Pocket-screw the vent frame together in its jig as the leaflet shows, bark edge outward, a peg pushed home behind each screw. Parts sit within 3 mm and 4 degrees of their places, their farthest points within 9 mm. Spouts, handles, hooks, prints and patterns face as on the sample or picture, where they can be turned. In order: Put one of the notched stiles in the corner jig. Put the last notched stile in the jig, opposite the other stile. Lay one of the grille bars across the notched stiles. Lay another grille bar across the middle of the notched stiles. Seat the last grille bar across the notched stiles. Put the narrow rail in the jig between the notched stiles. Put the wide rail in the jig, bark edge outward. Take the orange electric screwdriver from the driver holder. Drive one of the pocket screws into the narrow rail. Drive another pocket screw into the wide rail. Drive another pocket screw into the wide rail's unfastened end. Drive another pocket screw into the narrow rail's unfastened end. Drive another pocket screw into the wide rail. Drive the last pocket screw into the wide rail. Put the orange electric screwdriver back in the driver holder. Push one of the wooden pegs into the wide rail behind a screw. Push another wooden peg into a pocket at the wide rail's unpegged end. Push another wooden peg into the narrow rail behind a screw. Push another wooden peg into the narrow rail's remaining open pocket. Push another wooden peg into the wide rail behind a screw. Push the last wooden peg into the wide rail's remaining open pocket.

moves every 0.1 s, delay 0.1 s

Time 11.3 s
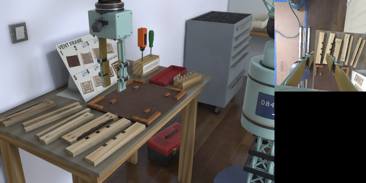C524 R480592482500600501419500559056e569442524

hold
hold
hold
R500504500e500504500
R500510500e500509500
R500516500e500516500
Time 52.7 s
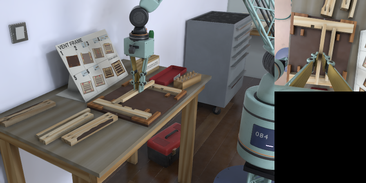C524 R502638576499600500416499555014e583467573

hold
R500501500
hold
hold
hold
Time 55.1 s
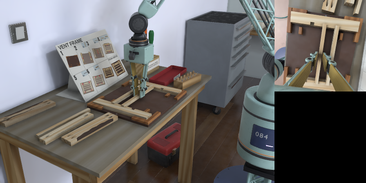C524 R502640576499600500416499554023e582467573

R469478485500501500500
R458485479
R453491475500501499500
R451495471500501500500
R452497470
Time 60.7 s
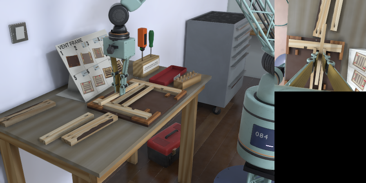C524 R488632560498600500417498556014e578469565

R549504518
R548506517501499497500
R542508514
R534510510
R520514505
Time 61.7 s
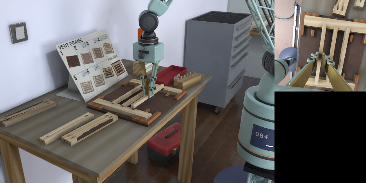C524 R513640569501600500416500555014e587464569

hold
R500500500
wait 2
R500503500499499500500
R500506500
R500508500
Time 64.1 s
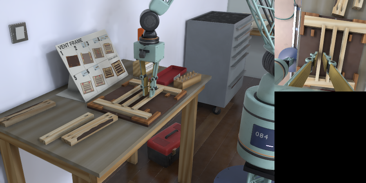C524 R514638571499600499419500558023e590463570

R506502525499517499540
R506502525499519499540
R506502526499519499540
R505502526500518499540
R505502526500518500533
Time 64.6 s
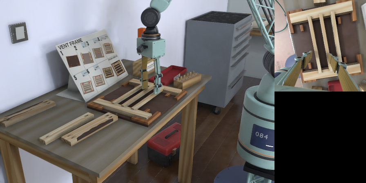C524 R517639584500600497443503582092e590462579

R506501525500518500500
R506501525500518499500
R505502524500517499500
R505502521500515499500
R504502516500511499500
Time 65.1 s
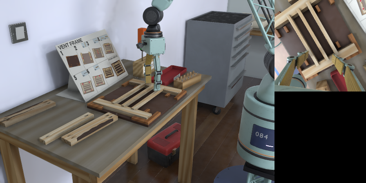C524 R520640597500600494473505596110e592462586

R502507510501507500500
R501512504501503500500
R500514501
R500513500
R500514500
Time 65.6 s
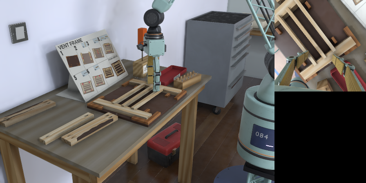C524 R520643600500600495480505598112e589464588

hold
hold
R500501499
R499489498500499501460
R493479495500498501460
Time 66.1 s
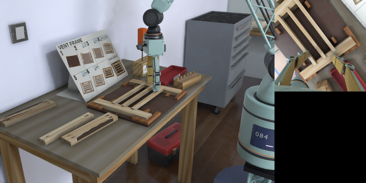C524 R520641600500600495479505598110e590463588

R484474490500497501460
R470481481500495500460
R460488473500492500460
R454493468500491500471
R455494466500491501500
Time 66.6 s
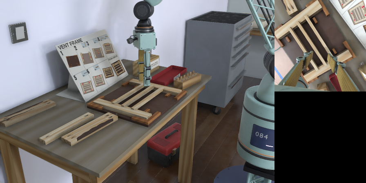C524 R504632589501600496469505595058e587465581

R457496464499491501500
R459497462499492501500
R459499460499492502500
R460499458499491502500
R463499457499491502500
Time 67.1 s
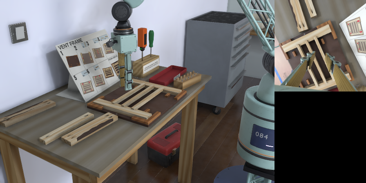C524 R482630569502600496454504589048e573473571

R464499456499492502500
R464499456499492502500
R464500457500491502500
R462501459500491502500
R460503460501491502500
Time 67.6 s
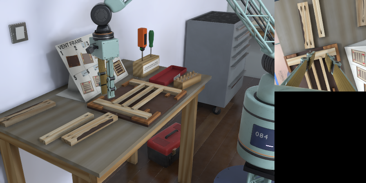C524 R462630546502600498440503580048e560483558

R459505462500491502500
R459505462500490502500
R459507462500490502500
R461509460499491502500
R463511460499491503500
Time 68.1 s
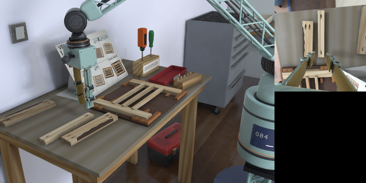C524 R438633523502600500426502567048e545501546

R466513461499491503500
R474516467499492502500
R483517477499495502500
R491511488499497502500
R496504495
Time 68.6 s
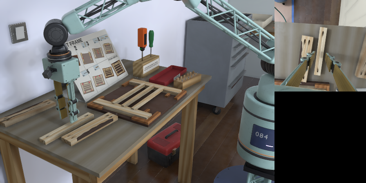C524 R428640511502600501420501559048e535516537

R499500499499500502500
hold
hold
hold
hold
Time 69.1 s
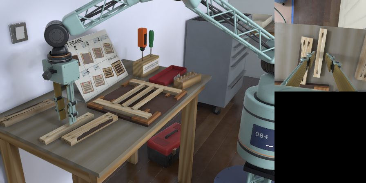C524 R428640510500600500419500559048e536515537

R500508500
R500516500500501500500
R500520500
R500517500
R500511500
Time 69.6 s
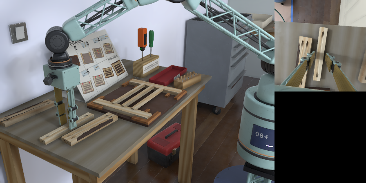C524 R428647510500600500420500560048e534518537

R500505500
hold
R500500499500500500468
hold
R500500500
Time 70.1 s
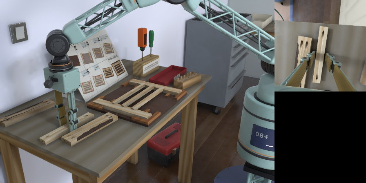C524 R428649510500600500420500560043e534519536

hold
hold
hold
hold
hold
R500487500
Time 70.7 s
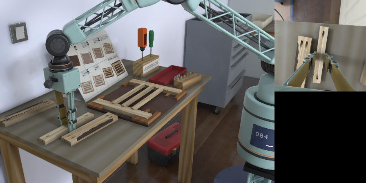C524 R428649510500600500420500560034e534519537

R503474501
R516467507
R529472514500499500500
R541479520500498499500
R547486522
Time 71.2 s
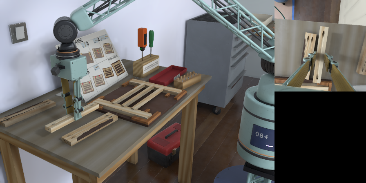C524 R439635516498600500419499559034e545502541

R549493523
R550494524501499498500
R549496525
R548496526501499497500
R546496528
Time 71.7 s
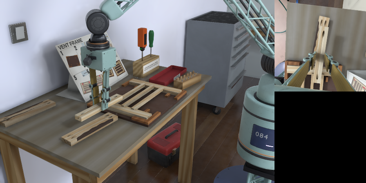C524 R466632528498600499418498557034e564482548

R546497529501499497500
R547497529
R547498527501499498500
R548499526
R549500525501499497500
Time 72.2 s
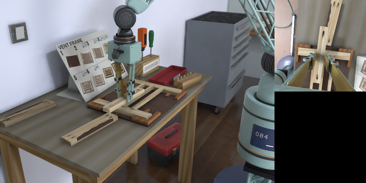C524 R492631543498600499417499556034e581468557

R549500523
R549501522
R551503521501499498500
R550505519
R545507516
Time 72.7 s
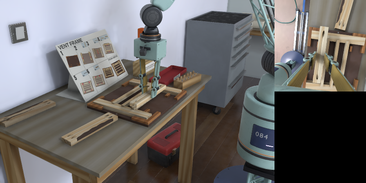C524 R519633555498600499416499555034e597459563

R536509513
R522514508
R508516503
R501512500
R500505500
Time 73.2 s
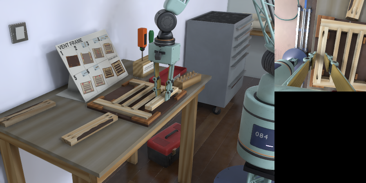C524 R529639558500600500416500555034e598459564

hold
hold
hold
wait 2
R500503499500499500500
R500506499
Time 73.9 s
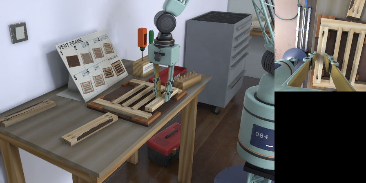C524 R529640558500600500416500555034e597459564

R499509499
R500509500
R500509500
R500509500
R499510499
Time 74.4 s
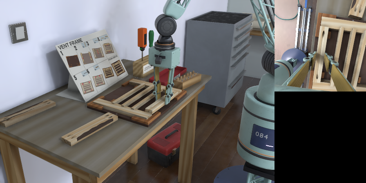C524 R529644558500600500416500554035e593461564

R500509500
hold
hold
hold
hold
